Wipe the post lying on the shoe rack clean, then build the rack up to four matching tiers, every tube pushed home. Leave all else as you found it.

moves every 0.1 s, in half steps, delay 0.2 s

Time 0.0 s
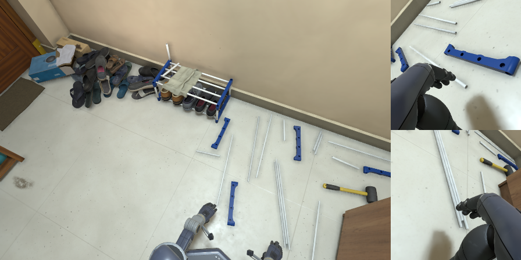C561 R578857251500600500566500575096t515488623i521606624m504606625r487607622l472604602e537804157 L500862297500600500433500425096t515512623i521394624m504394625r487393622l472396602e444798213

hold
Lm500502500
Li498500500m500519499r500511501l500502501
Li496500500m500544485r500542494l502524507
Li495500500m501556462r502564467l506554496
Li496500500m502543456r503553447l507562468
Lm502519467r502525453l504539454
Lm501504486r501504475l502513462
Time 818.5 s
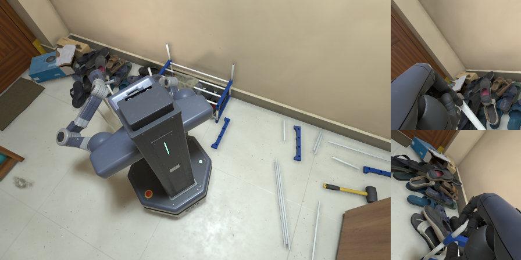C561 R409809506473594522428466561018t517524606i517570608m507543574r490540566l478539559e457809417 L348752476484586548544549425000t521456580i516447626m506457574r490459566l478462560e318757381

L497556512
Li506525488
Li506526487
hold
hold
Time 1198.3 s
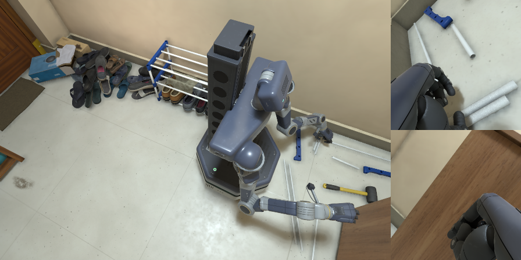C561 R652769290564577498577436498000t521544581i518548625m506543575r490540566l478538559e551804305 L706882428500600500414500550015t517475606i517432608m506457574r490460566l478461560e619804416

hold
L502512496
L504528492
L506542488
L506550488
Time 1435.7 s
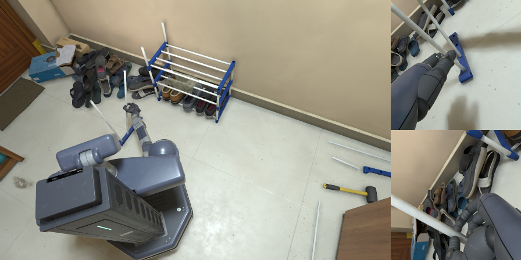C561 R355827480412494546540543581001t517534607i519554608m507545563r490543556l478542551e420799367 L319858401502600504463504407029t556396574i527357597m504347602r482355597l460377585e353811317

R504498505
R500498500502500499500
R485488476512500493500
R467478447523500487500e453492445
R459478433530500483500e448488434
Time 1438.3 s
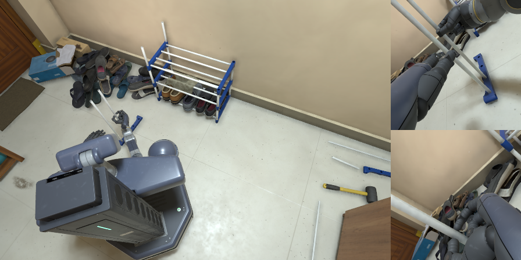C561 R341822458411497545545505589009t517528607i519559608m507544564r490543556l478542551e406796348 L320833404504596527469527409029t556396574i527357597m504347602r482355597l460377585e354811313

R532500483m500500505r500501505l501500506 L504398512531492494500
R546500478 L503398510531492494500
R550494477502500499500t500501500m499500503 L501398512531492494500
R554478485504504492500r500500502 L502398513531492494500
R552458493505508484500 L505398514531492494500e501498522
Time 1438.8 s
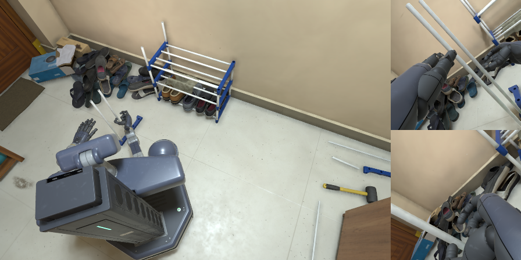C561 R348822454411497545544505589020t517522607i517571608m507544573r490541563l479539558e412800342 L320805409507584554478554419029t556396574i527357597m504347602r482355597l460377585e354812312

R552436503507510477500r500499501 L505400514531492494500
R554420512508512471500r500499501 L505400514528492494500
R555414516509514468500 L506404515526492495500
R552412516510516467500 L513412518522492496500
R552410516510516467500 L527432525506490495500
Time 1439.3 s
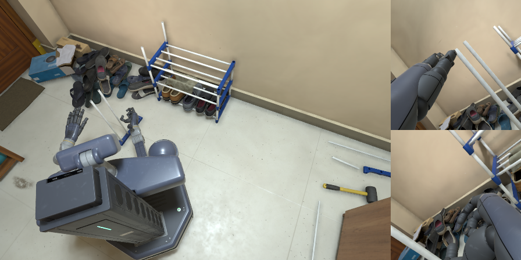C561 R363810454415510551551492586020t517523606i517571608m506543574r490541565l479540559e419803333 L321776413506565576488576436029t556396574i527357597m504347602r482355597l460377585e354811317

R552410516509514468500e506504515 L538450534492488496500
R553412517509514468500e513510528 L550466540480486497500
R552416516511512469500 L557476545472484496500
R544420509514506469500 L558482547469484496500
R538426504515498471500 L557482545468484497500
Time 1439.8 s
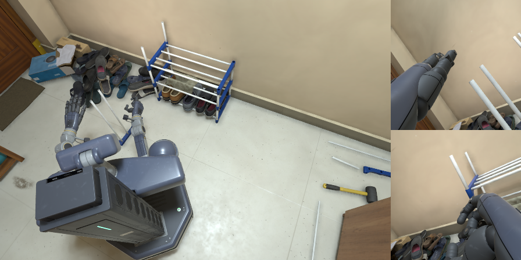C561 R378786459430530564556468576019t517523606i517571608m506543574r490540566l479540559e419803335 L329760422501564577497577436029t556396574i527357597m504347602r482355597l460377585e355808331

R532434499517488472500 L555482546469484499500
R528440494518482474500 L553484547470486497500
R526442491518482474500 L540490550476488498500
R524442489519482473500 L523494553483492500500
R524442489519480473500 L508502557493496500500
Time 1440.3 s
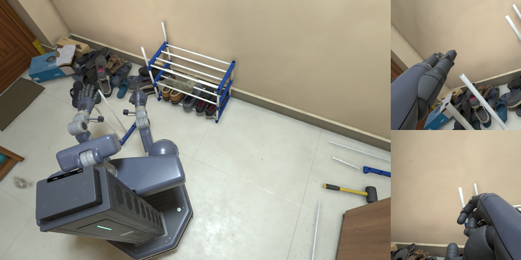C561 R389767460436539566540443572019t517523606i517571608m506543574r490540566l479540559e429808346 L345756434494584554510554416029t556396574i527357597m504347602r482355597l460377585e363796355

R526440491518480474500 L496506561497498500500e504480519
R524438492518480474500 L490508563
R524440492519480473500 L490510563
R524440489519480473500 L489510558503500500500
R524438489519480473500 L490508553
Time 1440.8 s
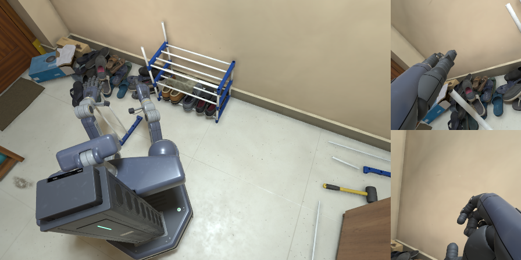C561 R395752458435545562510425565019t517523606i517571608m506543574r490540566l479540559e433807359 L347757450492589545514546412029t556396574i527357597m504347602r482355597l460377585e365787363

R526440491519480473500 L490506540
R526442491518482474500 L495504526
R524442492518482474500e501456577 L497500512
R521446491516482475500e503452573
R517458492511486482500
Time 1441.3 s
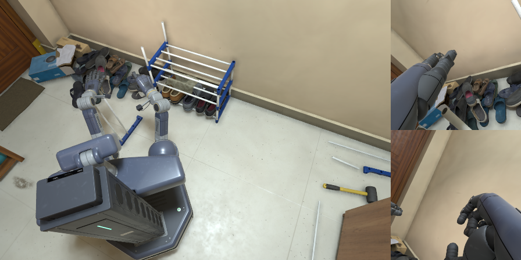C561 R402736455437551559479416550019t517523606i517571608m506543574r490540566l479540559e432799378 L345759463492589546514546413029t556396574i527357597m504347602r482355597l460377585e363783367

R512470496509490488500
R506484498
hold
R500498497500500500500
hold
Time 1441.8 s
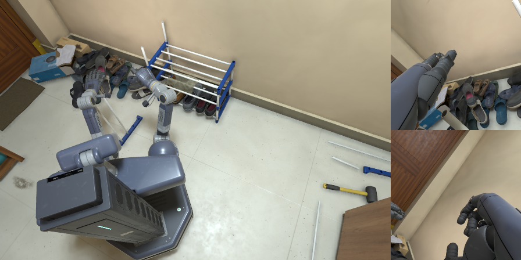C561 R406726454439554557461416538019t517523606i517571608m506543574r490540566l479540559e434790391 L344759464492588546514547413029t556396574i527357597m504347602r482355597l460377585e363783367

L499502498
L499516498
L498530497
L499540496
L499544496
L499536498
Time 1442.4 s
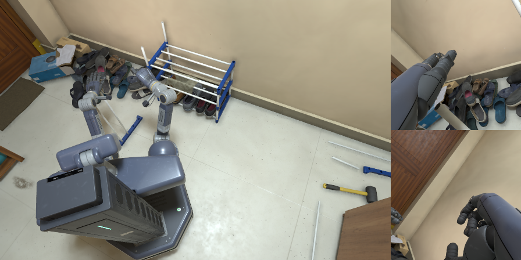C561 R407726454439555557461416538019t517523606i517571608m506543574r490540566l479540559e434790391 L344764464492588546514547413029t556396574i527357597m504347602r482355597l460377585e363786365

L499524498
L499516498
L500514500
L500514500
L500520500
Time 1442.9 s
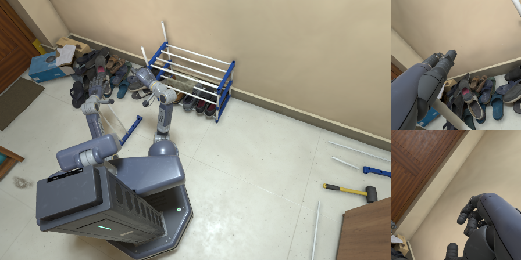C561 R407726454438555557461416538019t517523606i517571608m506543574r490540566l479540559e434790391 L344771463492588547514547413029t556396574i527357597m504347602r482355597l460377585e362790361

L500528500
L500534500
L500538500
L498542501
L498546501
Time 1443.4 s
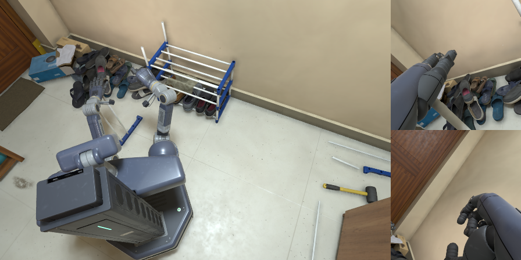C561 R407726454438554557461416538019t517523606i517571608m506543574r490540566l479540559e434790391 L344773463492588548514548414029t556396574i527357597m504347602r482355597l460377585e362791360

L498548501
L498548501
L498548501
hold
hold
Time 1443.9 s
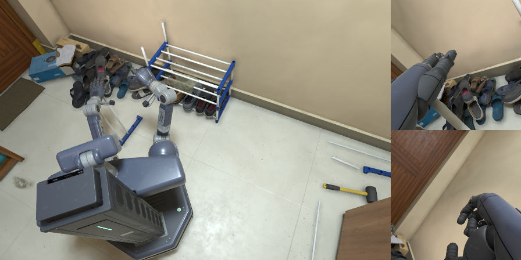C561 R407726454438554557461416538019t517523606i517571608m506543574r490540566l479540559e434790391 L344774464492588548514548414029t556396574i527357597m504347602r482355597l460377585e362792359

R498500501
hold
L498542501
L497532500
L494520499
L496508498
L498496497
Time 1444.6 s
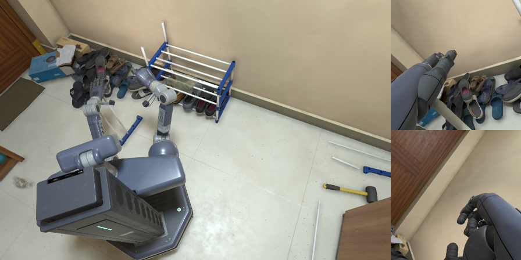C561 R407726454438554557461416538019t517523606i517571608m506543574r490540566l479540559e434790391 L344774463492588547514547413029t556396574i527357597m504347602r482355597l460377585e362792359

L499494498
hold
L502504499
L502510499
L500514500
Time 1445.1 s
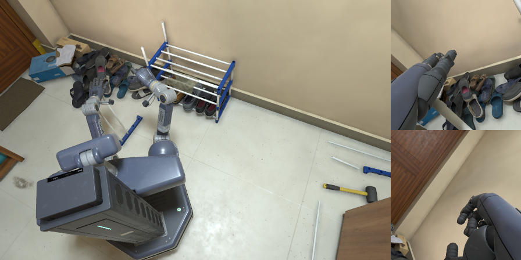C561 R407726454439555557461416538019t517523606i517571608m506543574r490540566l479540559e434790391 L343774463492588546514547413029t556396574i527357597m504347602r482355597l460377585e362791360

L500520500
L498528501
L498534501
L498540501
L500542500
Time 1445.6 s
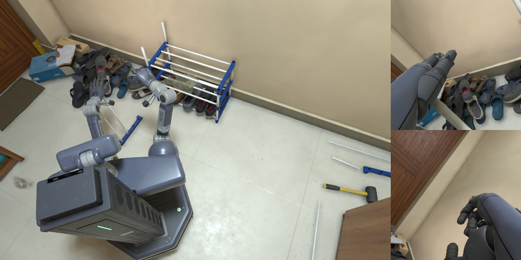C561 R407726454438554557461416538019t517523606i517571608m506543574r490540566l479540559e434790391 L343775464492588547514548413029t556396574i527357597m504347602r482355597l460377585e362792359

L500544500
L498548501
L498550501
L497552500
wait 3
L498544501e506512485
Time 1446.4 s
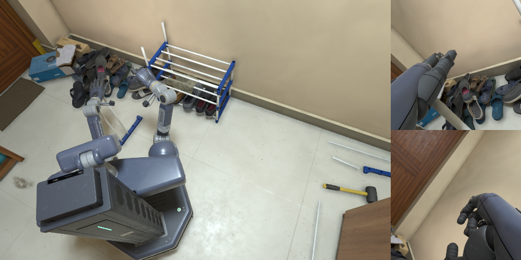C561 R407726454438554557461416538019t517523606i517571608m506543574r490540566l479540559e434790391 L344775463492588548514548414029t556396574i527357597m504347602r482355597l460377585e362793359

L498534501
L497514500
L496492498
L496464495503502500500
L496438488507502500500
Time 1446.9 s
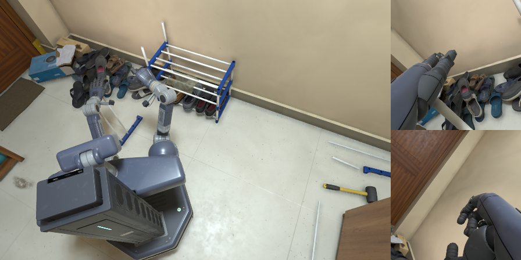C561 R407726454439555557461416538019t517523606i517571608m506543574r490540566l479540559e434790391 L343775463492589545514546412029t556396574i527357597m504347602r482355597l460377585e363792360

L489426473513506500500
L480428457516510501500
L472430443522514499500
L468430434524518499500
L467432430526518501500
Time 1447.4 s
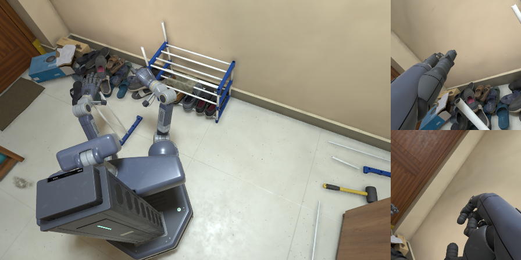C561 R407726454438555557461416538019t517523606i517571608m506543574r490540566l479540559e434790392 L340758457495584554509554417029t556396574i527357597m504347602r482355597l460377585e361789363

L467432430527518499500
L467434430526518498500
L465434431526518498500e473492508
L466434433524518499500
L468440439523516500500
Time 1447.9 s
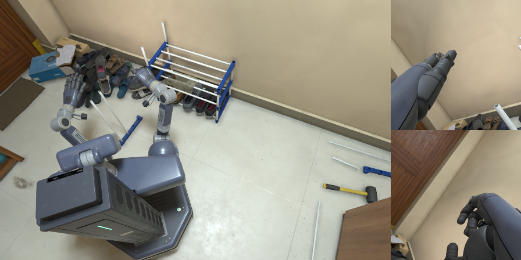C561 R406726454438555557461416538019t517523606i517571608m506543574r490540566l479540559e434790391 L332739438506567574496574433029t556396574i527357597m504347602r482355597l460377585e353791361

L478454454517512500500
L485472471512508499500
L494486485
L498494494502502499500
hold
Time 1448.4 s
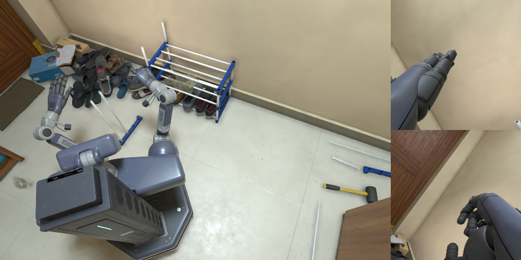C561 R406726454439555557461416538019t517523606i517571608m506543574r490540566l479540559e434790391 L326726426515554583489584447029t556396574i527357597m504347602r482355597l460377585e346788364

hold
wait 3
L499502498
hold
hold
L502498499
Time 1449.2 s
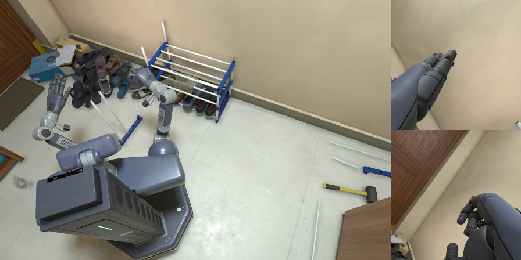C561 R406726454439555557461416538019t517523606i517571608m506543574r490540566l479540559e434790391 L325726426516554583489584447029t556396574i527357597m504347602r482355597l460377585e346788364

hold
B498498498
B491491494
B480482488
B470473482
B462466478
B458462475
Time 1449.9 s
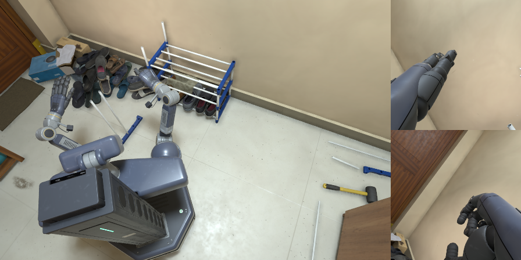C561 R414726452440555558461416539019t517523606i517571608m506543574r490540566l479540559e440790388 L332726425517554582489584447029t556396574i527357597m504347602r482355597l460377585e352788362

B456461474
B457462474
B460464476
B466469480
B474477485
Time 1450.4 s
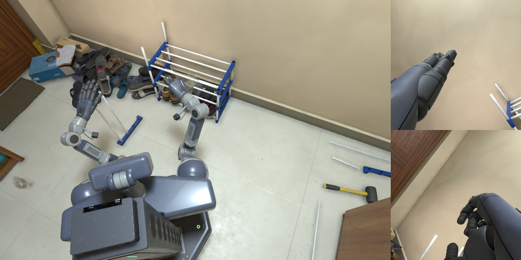C561 R454726434445554564465416542019t517523606i517571608m506543574r490540566l479540559e474790369 L370726415525554580483584449029t556396574i527357597m504347602r482355597l460377585e383788351

B484486490
B493494495
B494493496
B488484492
B478473486
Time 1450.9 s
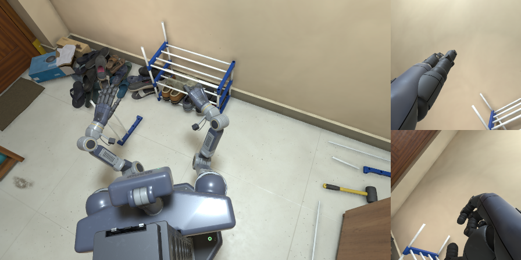C561 R475726423449554566468416544019t517523606i517571608m506543574r490540566l479540559e491790357 L390726409529554579481584449029t556396574i527357597m504347602r482355597l460377585e400788344

B470464480
B465458477
B463455476
B463455476
B464458476
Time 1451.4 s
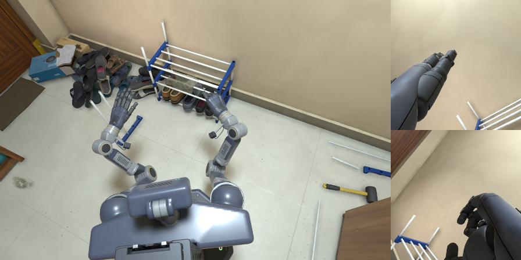C561 R500726411453555569470416546019t517523606i517571608m506543574r490540566l479540559e513790344 L415726402534554577478584451029t556396574i527357597m504347602r482355597l460377585e421788337

B469463479
B476471484
B484480489
B492491495
hold
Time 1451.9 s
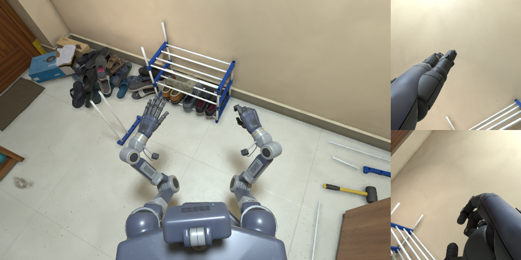C561 R535726392458554573474416548019t517523606i517571608m506543574r490540566l479540559e542790324 L449726389539554574474584453029t556396574i527357597m504347602r482355597l460377585e450788324

hold
hold
hold
hold
hold
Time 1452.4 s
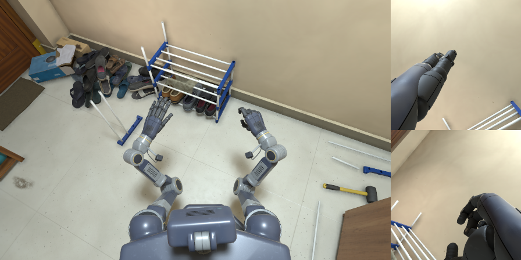C561 R538726390459555573474416548019t517523606i517571608m506543574r490540566l479540559e545790321 L452726388540554574474584453029t556396574i527357597m504347602r482355597l460377585e453788322

R514506502498504501500t500502500i500497500
R529516505495510504500t500502499i500497499
R553530510492516509500t501509497i501491496m501500497r500500498l500500498
R571542514487522512500t500501499i500498499m501500500r499500500l500499500
R583548520484526512500t500507498i501493498m500500498r500500498l500500499
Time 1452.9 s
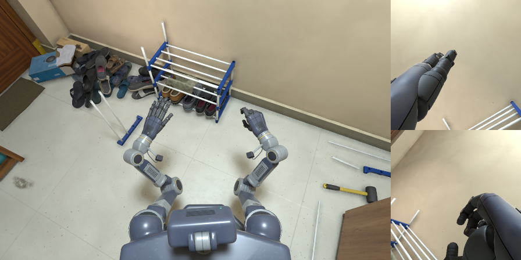C561 R541728390461555574477417550017t517524606i517569608m506543574r490540566l479540559e545791320 L452726388540554574474584453029t556396574i527357597m504347602r482355597l460377585e453788322

R587550519484526512500t500498502i499502503m500500502r500500501l500500501
R587550519485526514500t500501500i500497500m499500500
R589550521485528514500t500497502i499504502m500500501
R587550519484528512500r500500501
R588550516484528512500m500500501
